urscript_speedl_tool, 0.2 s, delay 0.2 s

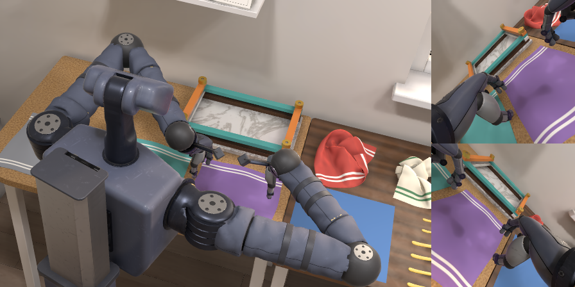R 252 1272 1184, 0 100 0, 11 0 99, 50, tips 15 14 124, 24 79 125, 7 79 125, -10 40 66, -22 39 60. L 58 1272 1241, 0 100 0, -45 0 -90, 49, tips 15 -15 124, 24 -79 126, 6 -79 125, -10 -40 66, -21 -39 60. Base. Camera 2144, 5 69 72, 100 -8 0

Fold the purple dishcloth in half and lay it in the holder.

speedl(in_tool([-0.001, 0.000, 0.026, 0.00, 0.00, 0.00]), a=5) # right
rq_move(121) # right
set_thumb([0.000, 0.000, 0.000]) # right
set_index([0.000, 0.000, 0.000]) # right
set_middle([0.000, 0.000, 0.000]) # right
set_ring([0.000, 0.000, 0.000]) # right
set_little([0.000, 0.000, 0.000]) # right
speedl(in_tool([0.000, 0.001, 0.026, 0.00, 0.00, 0.00]), a=5) # left
rq_move(124) # left
set_thumb([0.000, 0.000, 0.000]) # left
set_index([0.000, 0.000, 0.000]) # left
set_middle([0.000, 0.000, 0.000]) # left
set_ring([0.000, 0.000, 0.000]) # left
set_little([0.000, 0.000, 0.000]) # left
set_base([0.000, 0.000, 0.00])
